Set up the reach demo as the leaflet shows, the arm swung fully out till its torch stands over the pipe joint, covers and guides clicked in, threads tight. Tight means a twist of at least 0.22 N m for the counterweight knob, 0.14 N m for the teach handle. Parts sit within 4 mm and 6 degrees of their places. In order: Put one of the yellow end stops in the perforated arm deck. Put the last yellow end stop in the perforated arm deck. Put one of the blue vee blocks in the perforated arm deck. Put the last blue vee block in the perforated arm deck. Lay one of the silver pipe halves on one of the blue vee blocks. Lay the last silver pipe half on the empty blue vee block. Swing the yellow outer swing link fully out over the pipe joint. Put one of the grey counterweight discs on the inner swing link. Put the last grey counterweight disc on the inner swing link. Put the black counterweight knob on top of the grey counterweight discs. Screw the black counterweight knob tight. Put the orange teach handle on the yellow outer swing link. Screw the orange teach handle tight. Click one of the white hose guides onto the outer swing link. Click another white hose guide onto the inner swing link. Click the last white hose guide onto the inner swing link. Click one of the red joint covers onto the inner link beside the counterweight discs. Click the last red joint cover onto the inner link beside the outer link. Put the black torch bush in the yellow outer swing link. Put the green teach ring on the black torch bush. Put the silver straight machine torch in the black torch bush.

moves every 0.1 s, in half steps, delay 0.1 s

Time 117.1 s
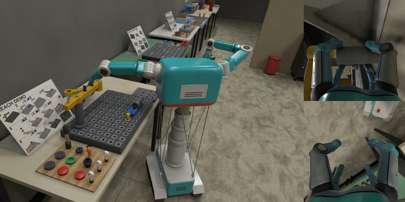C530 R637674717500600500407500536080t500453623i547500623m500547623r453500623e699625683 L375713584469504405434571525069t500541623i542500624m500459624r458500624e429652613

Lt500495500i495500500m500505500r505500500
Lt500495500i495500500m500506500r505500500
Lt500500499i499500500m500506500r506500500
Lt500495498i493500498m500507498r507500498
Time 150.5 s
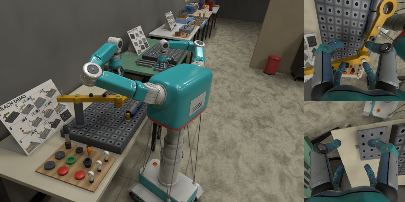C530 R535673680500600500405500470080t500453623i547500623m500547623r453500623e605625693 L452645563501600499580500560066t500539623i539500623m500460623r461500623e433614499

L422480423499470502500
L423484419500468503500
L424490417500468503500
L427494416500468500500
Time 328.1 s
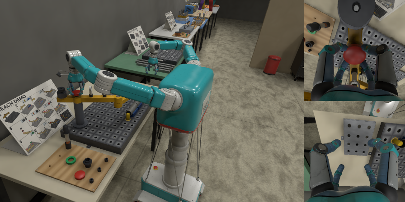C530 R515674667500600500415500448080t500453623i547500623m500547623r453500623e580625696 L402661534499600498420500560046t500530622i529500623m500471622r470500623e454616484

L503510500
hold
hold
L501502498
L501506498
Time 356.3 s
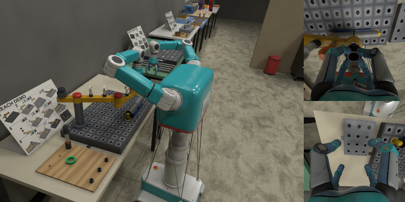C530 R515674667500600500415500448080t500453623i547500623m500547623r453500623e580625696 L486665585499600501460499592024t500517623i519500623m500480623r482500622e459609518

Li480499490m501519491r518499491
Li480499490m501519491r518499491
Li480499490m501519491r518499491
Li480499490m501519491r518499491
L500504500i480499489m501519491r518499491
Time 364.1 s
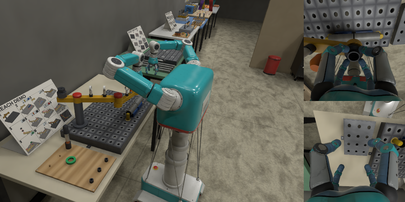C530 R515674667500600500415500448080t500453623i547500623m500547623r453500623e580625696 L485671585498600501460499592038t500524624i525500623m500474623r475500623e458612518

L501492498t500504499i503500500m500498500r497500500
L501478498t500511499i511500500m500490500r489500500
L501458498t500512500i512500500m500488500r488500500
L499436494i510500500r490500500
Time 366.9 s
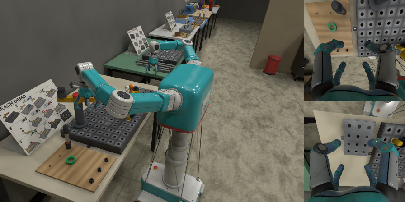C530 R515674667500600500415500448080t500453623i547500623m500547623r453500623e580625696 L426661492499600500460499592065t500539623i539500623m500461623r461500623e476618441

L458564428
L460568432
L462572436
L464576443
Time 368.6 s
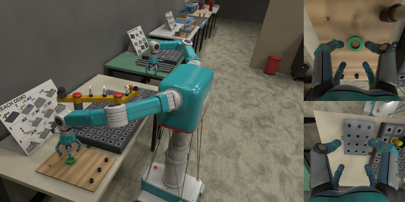C530 R515674667500600500415500448080t500453623i547500623m500547623r453500623e580625696 L408711463500600500460500592065t500539623i539500623m500461623r461500623e472633440

L503552502498500499500
L502554501
L502546501
L501532498
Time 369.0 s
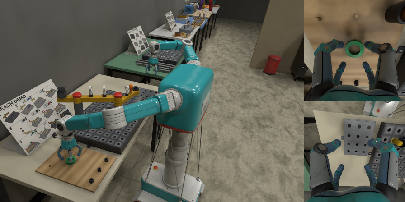C530 R515674667500600500415500448080t500453623i547500623m500547623r453500623e580625696 L408721464500600500460501592065t500539623i539500623m500461623r461500623e470637442

L501514498
hold
hold
Lt500496500i496500500m500504500r504500500
Lt500495500i495500500m500505500r505500500
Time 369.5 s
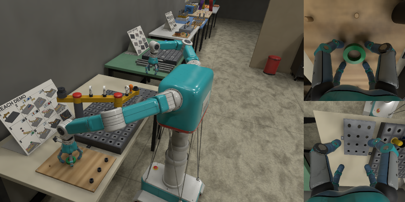C530 R515674667500600500415500448080t500453623i547500623m500547623r453500623e580625696 L408726464500600500460500592065t500539623i539500623m500461623r461500623e469639442

Lt500495500i495500500m500505500
Lt500495500i495500500m500505500r505500500
Lt500495500i495500500m500505500r505500500
Lt500495500i495500500m500505500
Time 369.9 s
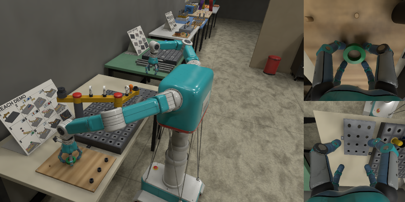C530 R515674667500600500415500448080t500453623i547500623m500547623r453500623e580625696 L408726464500600500460500592054t500533623i534500623m500466623r466500623e469639442

Lt500495500i495500500m500505500r505500500
Lt500499500i499500500m500500499r505500500
Lt500494498i493500498m500507498r507500498
Lt500489496i485500495m500515495r514500495
Lt500485494i478500491m500522492r520500492
Li479500492
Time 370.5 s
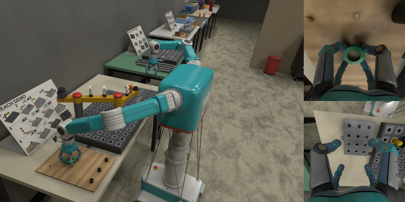C530 R515674667500600500415500448080t500453623i547500623m500547623r453500623e580625696 L408726464500600500460500592046t500529623i530500623m500470623r471500623e469639442

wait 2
L501482498
L503466500
L502456501
L503456500
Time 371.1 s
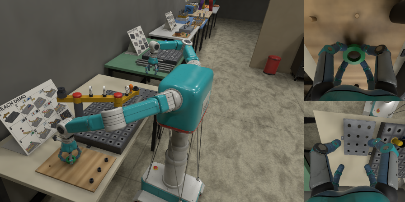C530 R515674667500600500415500448080t500453623i547500623m500547623r453500623e580625696 L408723464500600500460500592046t500529623i530500623m500470623r471500623e470638442

L501470498
L500486500
hold
hold
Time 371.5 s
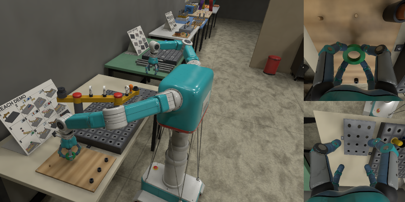C530 R515674667500600500415500448080t500453623i547500623m500547623r453500623e580625696 L408717464500600500460500592046t500529623i530500623m500470623r471500623e471635441

L503474500
L504450501
L505426503
L506412509
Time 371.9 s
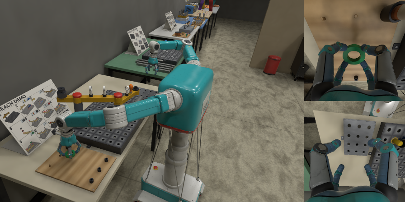C530 R515674667500600500415500448080t500453623i547500623m500547623r453500623e580625696 L408712464500600500460500592046t500529623i530500623m500470623r471500623e472633440

L511398515
L517392522
L522392528e518464495
L526396536503500500500
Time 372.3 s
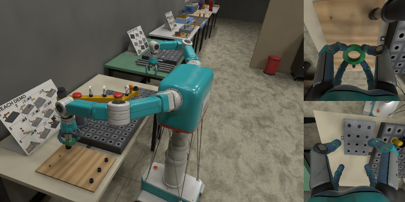C530 R515674667500600500415500448080t500453623i547500623m500547623r453500623e580625696 L410692468500600499460500592046t500529623i530500623m500470623r471500623e476627438

L531400546
L535406551
L539412559
L543418564
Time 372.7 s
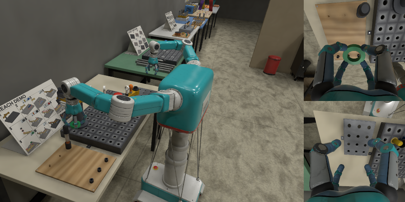C530 R515674667500600500415500448080t500453623i547500623m500547623r453500623e580625696 L417671477500600501460499592046t500529623i530500623m500470623r471500623e478621438

L545424571
L549430576
L552438579
L554446582e481476531
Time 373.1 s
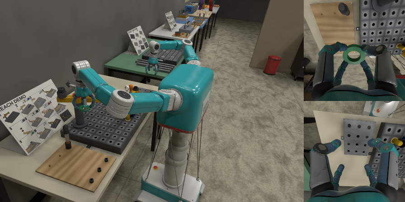C530 R515674667500600500415500448080t500453623i547500623m500547623r453500623e580625696 L426655492500600500460500592046t500529623i530500623m500470623r471500623e476618441

L557454586e477476535
L557460589502500501500
L559468590
L560472591
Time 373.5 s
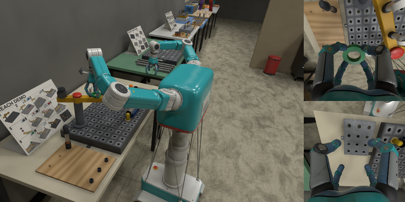C530 R515674667500600500415500448080t500453623i547500623m500547623r453500623e580625696 L438645510499600500460499592046t500529623i530500623m500470623r471500623e471613449

L560478591
L560482591
L562488593e475476570
L561492594e479474575
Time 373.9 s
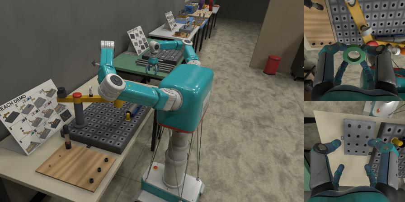C530 R515674667500600500415500448080t500453623i547500623m500547623r453500623e580625696 L450641530499600500460499592046t500529623i530500623m500470623r471500623e464609462

L561498594
L562504593
L562508593503500500500
L560512591
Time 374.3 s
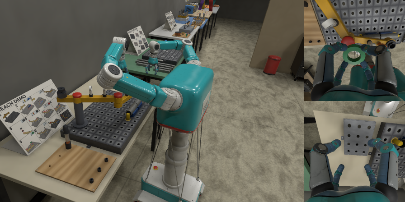C530 R515674667500600500415500448080t500453623i547500623m500547623r453500623e580625696 L463641550499600500460499592046t500529623i530500623m500470623r471500623e460604480

L559520590
L557526589e505492594
L555534585e508496589
L552542576i480499493m501520493r519499493
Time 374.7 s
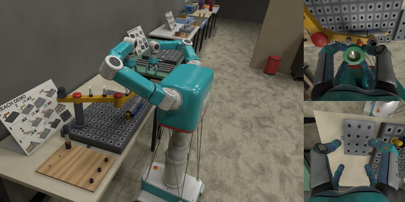C530 R515674667500600500415500448080t500453623i547500623m500547623r453500623e580625696 L476646570499600501460499592046t500529623i530500623m500470623r471500623e459603500

L540548558
L526550540
L514544522
L509536509
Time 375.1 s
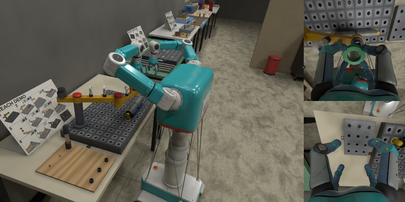C530 R515674667500600500415500448080t500453623i547500623m500547623r453500623e580625696 L484657584499600501460499592046t500529623i530500623m500470623r471500623e460605515

L504518501
L503504500
hold
hold
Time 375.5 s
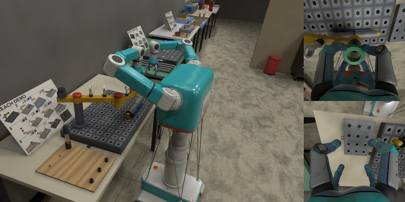C530 R515674667500600500415500448080t500453623i547500623m500547623r453500623e580625696 L485662585499600501460498592046t500529623i530500623m500470623r471500623e460608517

L502512501496500499500i480499493m501520493r519499493
L503528502494500498500i480499493m501520493r519499493
L503532502496500499500i480499493m501520493r519499493
L503524500i480499492m501520493r519499492
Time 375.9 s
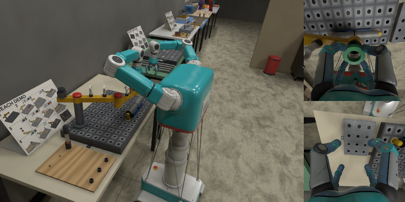C530 R515674667500600500415500448080t500453623i547500623m500547623r453500623e580625696 L485665585499600499460501592046t500529623i530500623m500470623r471500623e459609518

L502512497i480499492m501520493r519499492
L501502498i480499493m501520493r519499493
Li480499493m501520493r519499493
Li480499493m501520493r519499493
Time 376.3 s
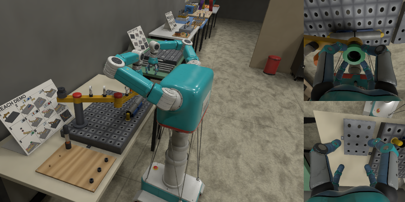C530 R515674667500600500415500448080t500453623i547500623m500547623r453500623e580625696 L485669585499600498460502592046t500529623i530500623m500470623r471500623e459611519

Li480499493m501520493r519499493
L503504500i480499493m501520493r519499493
L503512500i480499493m501520493r519499493
Li480499493m501520493r519499493
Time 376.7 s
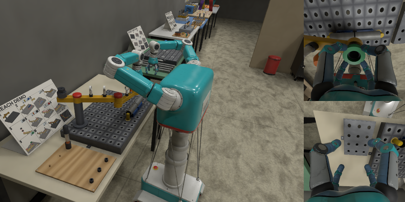C530 R515674667500600500415500448080t500453623i547500623m500547623r453500623e580625696 L485670585499600498460501592046t500529623i530500623m500470623r471500623e459611519

L501500498i480499492m502520493r519499492
Li480499492m502520493r519499492
Li480499492m502520493r519499492
Lt500490497i485499495m501515495r514499495
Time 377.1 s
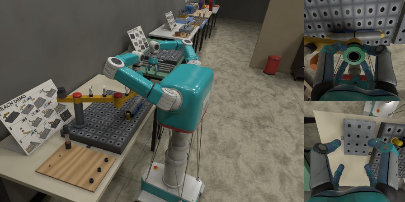C530 R515674667500600500415500448080t500453623i547500623m500547623r453500623e580625696 L486671585499600498460501592046t500528623i530500623m500470623r471500622e458612519

Lt500496499i495500499m500505499r505500499
L503496500t500501500i501500500m500499500r499500500
Lt500502500i502500500m500498500r498500500
Lt500503500i503500500m500497500r497500500
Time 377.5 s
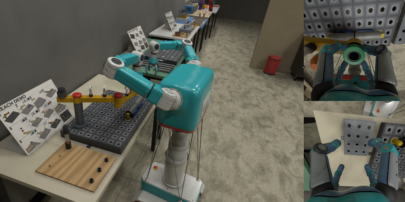C530 R515674667500600500415500448080t500453623i547500623m500547623r453500623e580625696 L486671585499600498460501592048t500530623i531500623m500469623r470500623e458612519

Lt500504500i504500500m500496500r496500500
Lt500506500i506500500m500494500r494500500
Lt500505500i504500500m500496500
hold
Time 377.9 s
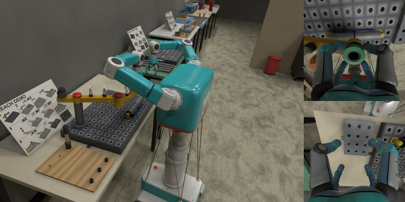C530 R515674667500600500415500448080t500453623i547500623m500547623r453500623e580625696 L486671585499600498460502592057t500534623i535500623m500464623r466500623e459612519

L500492500
L501476498
L500454497
L496432495
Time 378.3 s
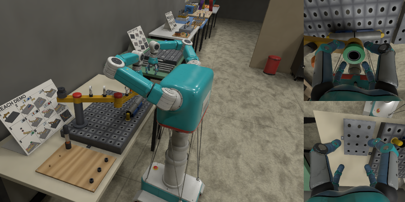C530 R515674667500600500415500448080t500453623i547500623m500547623r453500623e580625696 L486670585499600498460502592062t500537623i537500623m500462623r463500623e459611519

L494416488
L483406476
L469404464
L455412449
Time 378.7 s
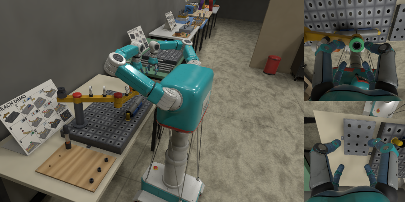C530 R515674667500600500415500448080t500453623i547500623m500547623r453500623e580625696 L483653583499600498460501592062t500537623i537500623m500462623r463500623e461604515

L446426438
L438442429500500500500
L432456423e498496420
L427470419500500500500
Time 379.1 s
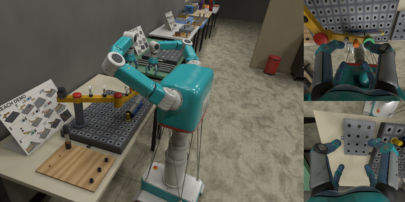C530 R515674667500600500415500448080t500453623i547500623m500547623r453500623e580625696 L472638570499600499460501592062t500537623i537500623m500462623r462500623e460600501

L428482418e503502419
L427492416e509502421
L427498416e509510425
L426506418502500501500e506520433
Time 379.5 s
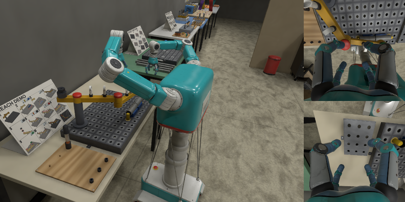C530 R515674667500600500415500448080t500453623i547500623m500547623r453500623e580625696 L456634553500600499460501592062t500537623i537500623m500462623r462500623e461601484

L426512418
L427518419
L429522420
L429526420
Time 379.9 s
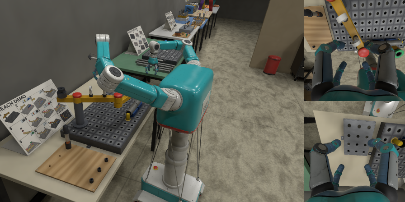C530 R515674667500600500415500448080t500453623i547500623m500547623r453500623e580625696 L440637535500600500460500592062t500537623i537500623m500462623r462500623e462606470

L429530420
L430534422
L432538423
L433542426
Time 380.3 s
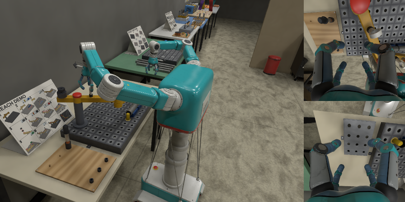C530 R515674667500600500415500448080t500453623i547500623m500547623r453500623e580625696 L424644518500600500460500592062t500537623i537500623m500462623r462500623e463612461

L434548427e504518481
L438552429
L441556431
L445564436
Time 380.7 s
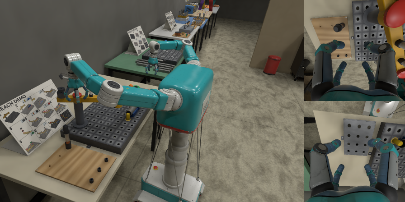C530 R515674667500600500415500448080t500453623i547500623m500547623r453500623e580625696 L410655503500600500460500592062t500537623i537500623m500462623r462500623e464616457

L450568445
L463566459
L475560473
L487548484
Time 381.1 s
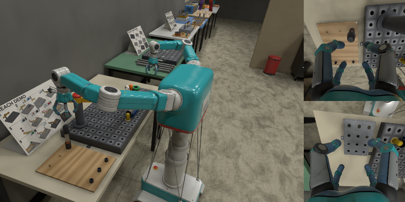C530 R515674667500600500415500448080t500453623i547500623m500547623r453500623e580625696 L399670491500600500460500592062t500537623i537500623m500462623r462500623e462623456

L496536492
L500520497
hold
hold
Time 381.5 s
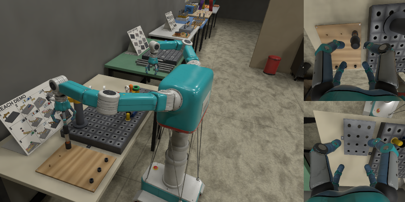C530 R515674667500600500415500448080t500453623i547500623m500547623r453500623e580625696 L397679489500600500460500592062t500537623i537500623m500462623r462500623e462626456

hold
L500514503498500499500t500495500i495500500m500505500r504500500
L499536504
L499552504500500497500t500495500i495500500r504500500
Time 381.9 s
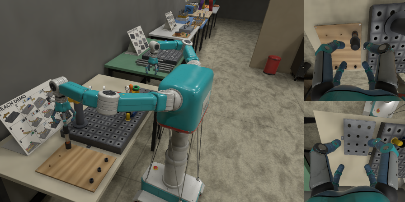C530 R515674667500600500415500448080t500453623i547500623m500547623r453500623e580625696 L397681489501600499460501592058t500535623i535500623m500464623r464500623e461627456

L500552503t500495500i495500500m500505500r504500500
L502544501i496500500m500505500r504500500
L502530501i497500500r504500500
L503512500t500498500i497500500r502500500
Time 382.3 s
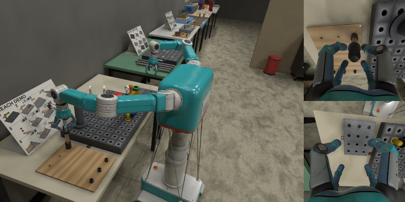C530 R515674667500600500415500448080t500453623i547500623m500547623r453500623e580625696 L397692490502600499460501592046t500529623i530500623m500470623r469500623e460631457

L501502498t500494498i491500498m500507498r507500498
L501496498t500499500i499500500m500501500r501500500
Lt500501501
Lt500498501i498500501m500502501r501500501
Lt500495500r503500501
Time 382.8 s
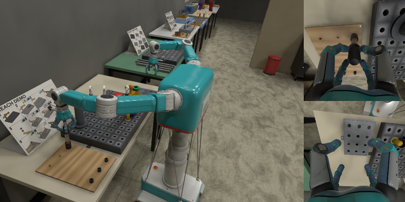C530 R515674667500600500415500448080t500453623i547500623m500547623r453500623e580625696 L397694490502600500460501592041t500527623i526500623m500473623r472500622e460632457

Li495500500m500504500
Lt500495500i495500500m500505500r504500500
Lt500495500i495500500m500505500r505500500
Lt500495500i495500500m500505500r505500500
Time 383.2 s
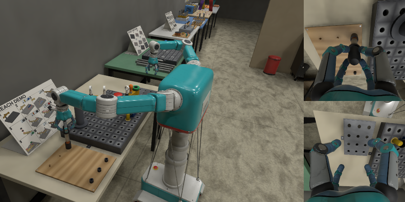C530 R515674667500600500415500448080t500453623i547500623m500547623r453500623e580625696 L397694490502600500460501592032t500522623i522500623m500477623r475500623e460632456

Lt500495500i494500500m500505500r505500500
Lt500500499i497500500m500501500r505500500
Lt500501500i500500499r505500500
Lt500495498i493500497m500506497r504500498
Lt500488495i484500492m500516493r513500493
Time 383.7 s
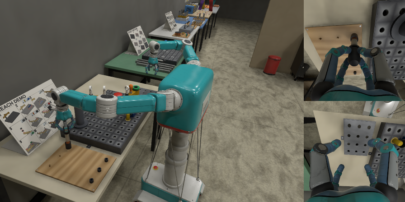C530 R515674667500600500415500448080t500453623i547500623m500547623r453500623e580625696 L397694490501600500460501592027t500519623i519500624m500479624r481500624e460632456

L501494498t500486494i479500490m500520491r517500491
L501484498i481500490m500519491
L502470501
L502452501t500486493i479500489m500521489r519500490
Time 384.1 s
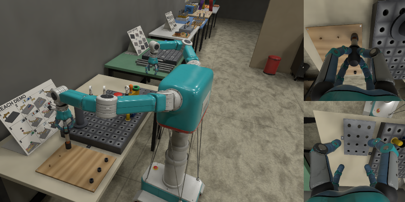C530 R515674667500600500415500448080t500453623i547500623m500547623r453500623e580625696 L397692490502600499460501592023t500517623i517500623m500481623r481500623e460632456

L503440500t500484491i477500487m500523487r521500488
L503442500t500483491i475500486m500525486r523500487
L503452500
L501470498i475500485
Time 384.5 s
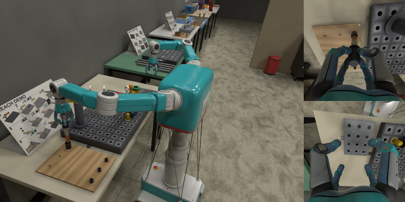C530 R515674667500600500415500448080t500453623i547500623m500547623r453500623e580625696 L397682490501600500460501592022t500516623i517500623m500481623r482500622e461628457

hold
L502494501
hold
hold
